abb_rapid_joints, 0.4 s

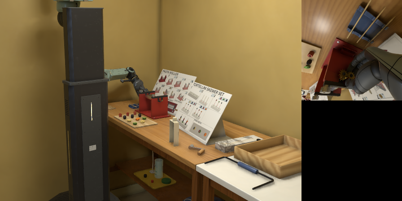R joints 75 24 64 -54 -93 -60, -10 -525 957, -99 10 -3, -1 -35 -94, 19, tips 19 37 148, 31 76 150, 8 76 149, -13 52 67. Torso joints 776. Base. Camera -2118 967 1523, 79 -57 -23, -59 -81 1
MoveAbsJ [75.3,24.1,63.8,-54.1,-93.1,-59.6], vmax, fine, tool0;
g_MoveTo 19.4;
Set_thumb [19.3,37.5,147.9];
Set_index [30.8,75.8,149.5];
Set_middle [8.1,76.2,149.1];
Set_ring [-13.3,51.7,67.2];
Set_torso [776.4];
Set_base [0.0,0.0,0.0];

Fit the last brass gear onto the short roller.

MoveAbsJ [75.3,24.0,63.9,-54.1,-93.2,-59.6], vmax, fine, tool0;
g_MoveTo 21.9;
Set_thumb [19.1,35.9,148.1];
Set_index [30.7,76.9,149.6];
Set_middle [8.1,77.2,149.1];
Set_ring [-13.3,51.8,67.2];
